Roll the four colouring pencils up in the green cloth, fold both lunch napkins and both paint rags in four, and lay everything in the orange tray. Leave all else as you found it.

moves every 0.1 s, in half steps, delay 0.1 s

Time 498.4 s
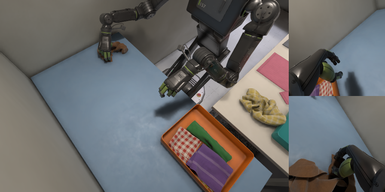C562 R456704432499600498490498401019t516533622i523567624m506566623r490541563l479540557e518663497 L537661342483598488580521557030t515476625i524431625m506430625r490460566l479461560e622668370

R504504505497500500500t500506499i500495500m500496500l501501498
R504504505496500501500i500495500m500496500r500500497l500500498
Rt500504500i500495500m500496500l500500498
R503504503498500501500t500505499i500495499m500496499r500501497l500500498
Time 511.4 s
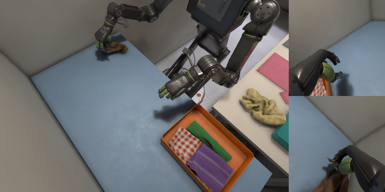C562 R453682428494600494434492425000t516544621i523559625m506559625r490543556l478542551e523667494 L536661341473596507581519556030t515476625i524431625m506430625r490460566l479461560e623669371

R514446483497500503500 L499500496514504507500t500499500i500501500m500501500
R515446480497500503500 L499500496516504507500
R519446476497500503500 L496500495518504509500
R523446474497500503500 L496500495518504509500
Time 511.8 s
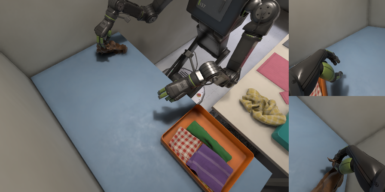C562 R456671424493599492434489426000t516544621i523559625m506559625r490543556l478542551e520665490 L535661341469593518581517556029t515475625i524431625m506431625r490460566l479461560e623669371

R523446471495500504500 L499502496519504508500
R524444470495500504500 L499502496519502508500
R524444470497500503500 L497500497516502507500
R524444470497500503500 L497500497516504507500
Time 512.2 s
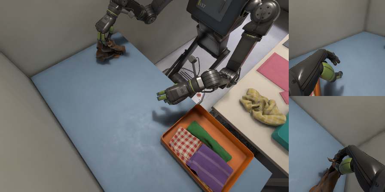C562 R460659417490599489434485426000t516544621i523559625m506559625r490543556l478542551e518662484 L534662340464588532582514556028t515475625i524432625m506431625r490460566l479461560e622669371

R524446470495500504500 L496502495516504507500
R524446470495500504500 L495504497516502507500
R523446471497500503500 L496502498516502507500
R523446471497498503500 L497502500516504507500
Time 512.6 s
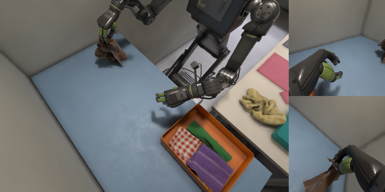C562 R465647410487598486435481427000t516544621i523559625m506559625r490543556l478542551e516658477 L532663339460581544583511555028t515475625i524432625m506431625r490460566l479461560e621668371

R524446470495498504500 L496504498516504507500
R526446471495500504500 L496504498516504507500e505496488
R526446471495500504500 L496502498518502506500t500499500i500501500m500501500
R526446468495500504500e478464479 L496504498518502506500e499496493
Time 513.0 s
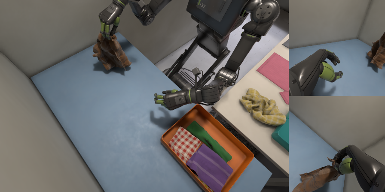C562 R470636403485597483436478427000t516545621i523559625m506559625r490543556l478542551e513653469 L531663339458572555584509554028t515475625i524432625m506431625r490460566l479461560e621668371

R526446468e478462482 L494504502516504507500
R526448471497500503500e478460482 L494502502515502506500
R527450470495500504500e482460481 L491502502515502506500
R527450470495500504500e487462477 L491504502515502506500
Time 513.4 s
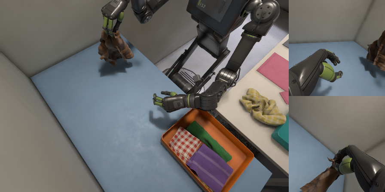C562 R475624396483597481436474428000t516545621i523559625m506559625r490543556l478542551e509645464 L529664339456562565585505553027t515474625i524433625m506432625r490460566l479461560e620667370

R529450469494500502500e485458481 L493504504515502506500
R530450467494500502500e483456483 L493506504515502506500e497498497
R529450469495500504500e482452484 L491504505516502507500e501496492
R529450469495500504500e486452483 L493506504518502506500e499496493
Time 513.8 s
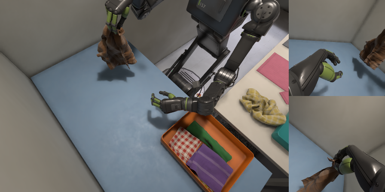C562 R481614388480595478436470429000t516545621i523559625m506559625r490543556l478542551e505636460 L527665340454552572585503552026t515474625i524433625m506432625r490460566l479461560e618667370

R526454471495498504500e487454487 L494504505514502504500e496494495
R521466478497498503500e491464492 L495502504511502504500
R512478490497500503500 L497500503507500502500
hold
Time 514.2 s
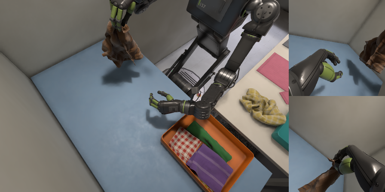C562 R486604381478594475438467429000t516545621i523559625m506559625r490543556l478542551e502626457 L525666341454542578586500551026t515474625i524433625m506432625r490460566l479461560e618666369

L501498504500500500500
hold
L501498502
hold
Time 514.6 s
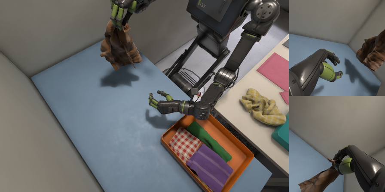C562 R486603381477594474438466430000t516545621i523559625m506559625r490543556l478542551e502625457 L525666341454540579586500551026t515474625i524433625m506432625r490460566l479461560e618666370

L501498502
hold
R501498504
hold
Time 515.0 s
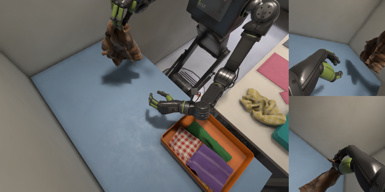C562 R486604381477594474438466430000t516545621i523559625m506559625r490543556l478542551e502625457 L525666341454541579586500551026t515474625i524433625m506432625r490460566l479461560e618666369

hold
hold
hold
hold
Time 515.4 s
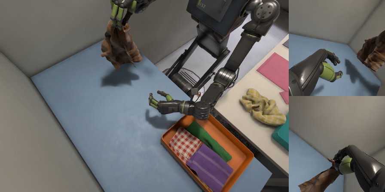C562 R486604381477594474438466430000t516545621i523559625m506559625r490543556l478542551e502625457 L525666341454541579586500551026t515474625i524433625m506432625r490460566l479461560e618666369

hold
hold
hold
hold
